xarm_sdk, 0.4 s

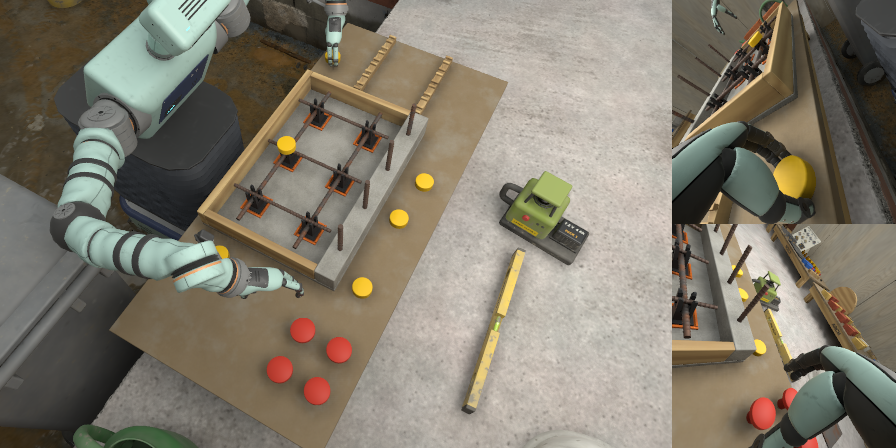R 699 -375 362, 0 0 -100, 82 57 -1, 81, tips 13 -11 103, 18 90 104, 3 89 106. L 423 362 212, 0 0 -100, -50 87 1, 43, tips 13 -9 104, 18 -65 105, 4 -65 105. Base. Camera 955 -592 1217, -23 41 -88, 88 48 0
right.set_servo_cartesian([699.0, -375.3, 362.0, -179.7, 0.0, 125.0])
right.set_gripper_position(850)
right.move_thumb(12.5, -10.9, 103.0)
right.move_index(18.2, 89.7, 104.0)
right.move_middle(3.2, 89.5, 105.5)
left.set_servo_cartesian([423.0, 362.0, 212.4, 179.7, 0.1, -150.0])
left.set_gripper_position(455)
left.move_thumb(12.8, -9.5, 104.3)
left.move_index(17.8, -65.4, 105.4)
left.move_middle(3.8, -65.0, 105.1)
base.move(0.0, 0.0, 0.0)

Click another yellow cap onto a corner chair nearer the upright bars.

right.set_servo_cartesian([698.9, -375.1, 362.1, -179.7, 0.0, 125.0])
right.move_thumb(12.5, -11.0, 103.7)
right.move_index(17.9, 90.1, 103.9)
right.move_middle(3.3, 89.9, 105.1)
left.set_servo_cartesian([423.1, 361.9, 214.1, 179.7, 0.1, -150.0])
left.set_gripper_position(264)
left.move_thumb(13.8, -25.7, 102.9)
left.move_index(17.4, -55.6, 104.0)
left.move_middle(3.5, -59.8, 104.4)
base.move(-0.2, 0.0, 0.0)
